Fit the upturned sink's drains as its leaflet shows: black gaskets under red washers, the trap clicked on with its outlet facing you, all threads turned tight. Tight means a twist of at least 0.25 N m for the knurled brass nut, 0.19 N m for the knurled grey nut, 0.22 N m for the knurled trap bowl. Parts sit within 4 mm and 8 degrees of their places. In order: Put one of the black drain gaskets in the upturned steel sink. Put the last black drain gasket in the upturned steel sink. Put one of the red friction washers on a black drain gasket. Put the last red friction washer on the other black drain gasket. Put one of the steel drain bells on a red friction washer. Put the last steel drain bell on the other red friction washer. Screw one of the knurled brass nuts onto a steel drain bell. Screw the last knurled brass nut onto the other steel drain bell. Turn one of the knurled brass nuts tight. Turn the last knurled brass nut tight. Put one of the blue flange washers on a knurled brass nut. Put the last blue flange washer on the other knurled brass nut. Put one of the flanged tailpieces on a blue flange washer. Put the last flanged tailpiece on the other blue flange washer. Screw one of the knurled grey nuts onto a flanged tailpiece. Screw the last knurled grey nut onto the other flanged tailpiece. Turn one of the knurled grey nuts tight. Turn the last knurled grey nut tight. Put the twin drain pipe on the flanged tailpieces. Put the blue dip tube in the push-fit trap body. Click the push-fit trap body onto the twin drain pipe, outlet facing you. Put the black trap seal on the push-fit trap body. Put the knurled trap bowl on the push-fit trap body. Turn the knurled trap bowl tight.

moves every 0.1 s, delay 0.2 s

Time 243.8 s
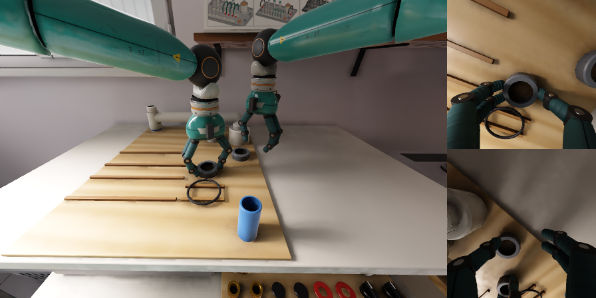C530 R525549354500600500570500429065t500458645i512541647m488541646e566478292 L491558333499600500594500533049t500533645i512466646m488468646e432480292 E500530

R487500501 L499489500
R476500501 L497478498500499500500
R473499501 L491468493500494499500
R477499500 L484463488500490499500
R487500500 L480459493500487500500
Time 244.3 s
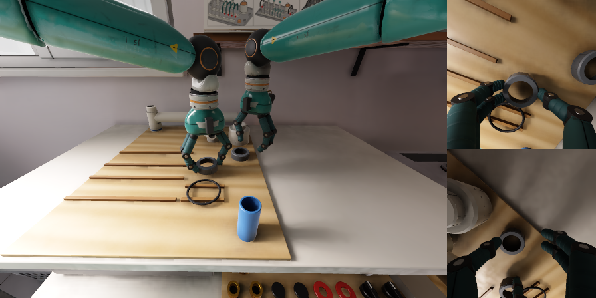C530 R518549354500600500570500429065t500458645i512541647m488541646e557478292 L490552332499600501594500535049t500533645i512466646m488468646e428475292 E500530

L479457502499486500500
R500500501 L481460515499486500500
L483465523499487500500
R500500500 L486474522500490500500
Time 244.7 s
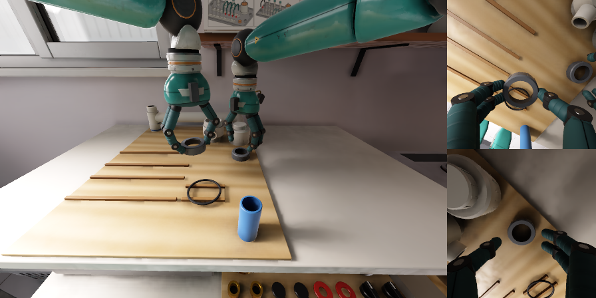C530 R513549354500600500570500429065t500458645i512541647m488541646e554478292 L481534331500600501585500552049t500533645i512466646m488468646e419465290 E500530

L490482516500493500500
L496491509
L499497503
hold
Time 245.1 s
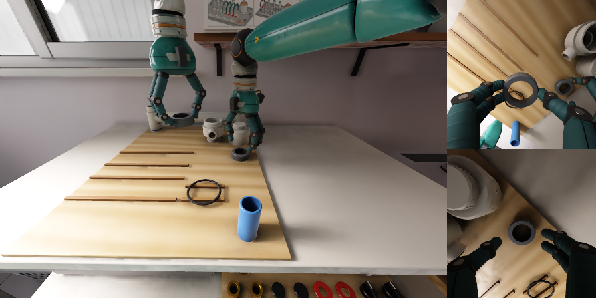C530 R513549354500600500570500429065t500458645i512541647m488541646e554478292 L476524339500600500578500563049t500533645i512466646m488468646e419462290 E500530

hold
hold
R500506500
R501512500500500499500
R501515500
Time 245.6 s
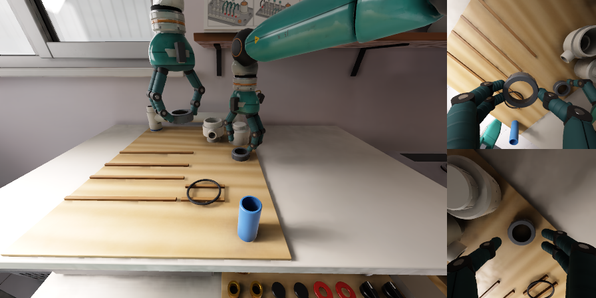C530 R513549354500600500570500429065t500458645i512541647m488541646e554479292 L476523340500600500577500563049t500533645i512466646m488468646e420461291 E500530

R500514500
R500513500
R500511500
R500507500
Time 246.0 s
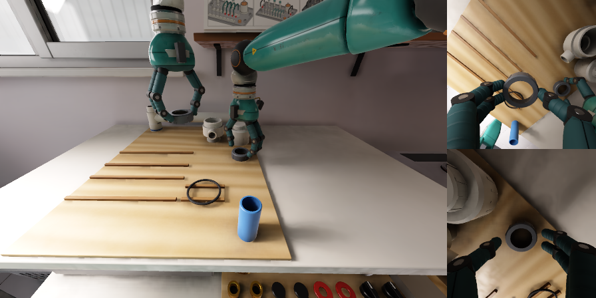C530 R514555354501600500570500429065t500458645i512541647m488541646e551482291 L476523340500600500577500563049t500533645i512466646m488468646e420461291 E500530

hold
hold
hold
Rt500505500i500495500m500495500
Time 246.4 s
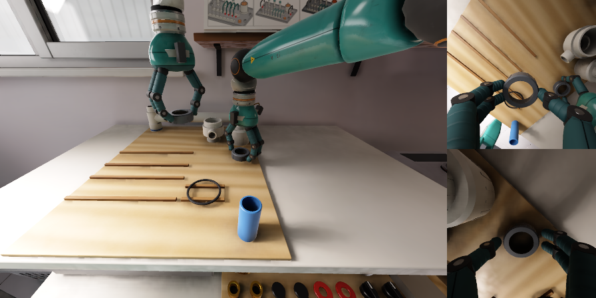C530 R514557354501600500570500429064t500459646i512540647m488540646e550483291 L476523340500600500577500563049t500533645i512466646m488468646e420461291 E500530

hold
Rt500505500i500495500m500495500
Rt500505500i500495500m500495500
Rt500505500i500495500m500495500
Rt500505500i500495500m500495500
Rt500501500i500499500m500499500
Rt500507498i500496499m500495499
Rt500513497i500491498m500491498
Rt500518495i500487497m500487497
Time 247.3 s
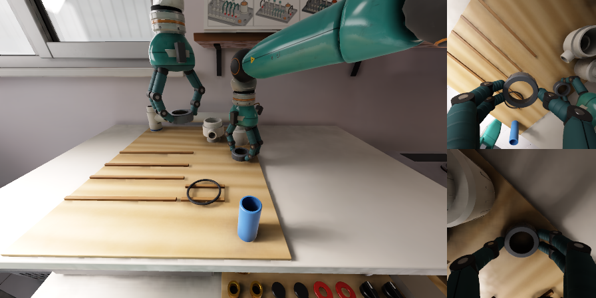C530 R514557354501600500570500429052t500465646i512533647m488534647e550483291 L476523340500600500577500563049t500533645i512466646m488468646e420461291 E500530

Rt500517496
Rt500517496i500487497m500486497
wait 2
R502489500 L505500500500500501500
R505479499 L510500500
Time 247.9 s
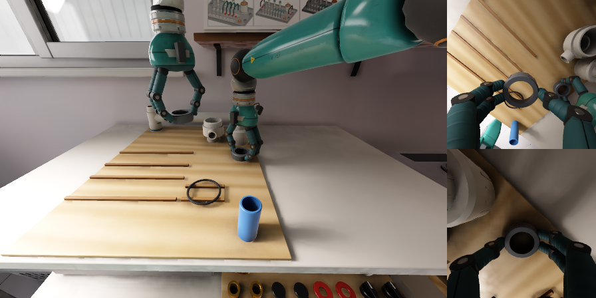C530 R514557354501600500570500429049t500467645i512532646m488533646e550483291 L476523340500600500577500563049t500533645i512466646m488468646e420461291 E500530

R518475495500496500500 L512500500500500501500
R531477490499492500500 L510501500500500501500
R539478488499490500500 L506500500
R540477487500489501500
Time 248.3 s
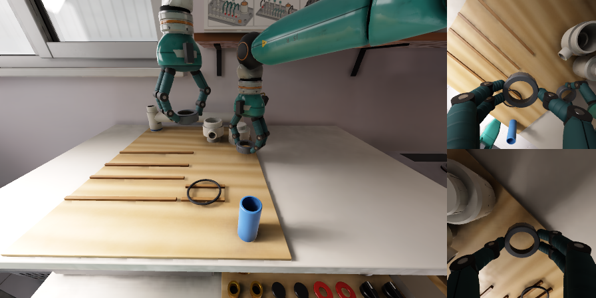C530 R521548352501600500574499433049t500467645i512532646m488533646e565478293 L480524340498600500577501563049t500533645i512466646m488468646e424461292 E500530

R541477486500489501500
R542477486499489500500
R541477486499489500500
R541477487499490500500
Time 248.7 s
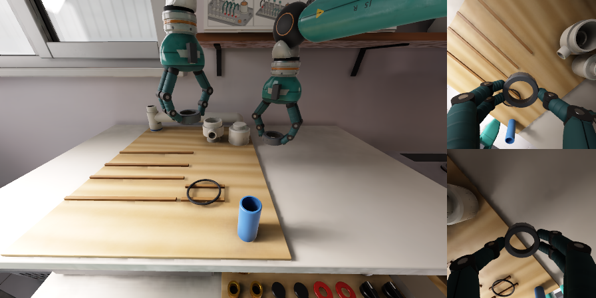C530 R539538346500600501584500446049t500467645i512532646m488533646e587471289 L481524340498600500577501563049t500533645i512466646m488468646e425461292 E500530

R540477487499490500500
R537478488499490500500
R530483490499492500500
R521489493500495500500
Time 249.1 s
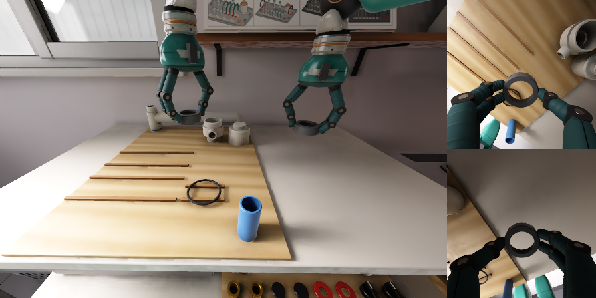C530 R556528341500600500592500460049t500467645i512532646m488533646e603465282 L481524340498600500577501563049t500533645i512466646m488468646e424461292 E500530

R510494497
hold
R499500500499500500500
hold
